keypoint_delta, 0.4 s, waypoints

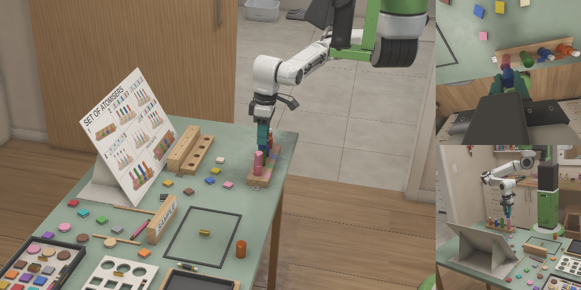R 151 851 1554, 0 100 -1, 26 1 97, 26. Base. Camera 1804, 1 49 87, 100 -2 0

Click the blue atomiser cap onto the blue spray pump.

R510495594507500527493500477 B501500500
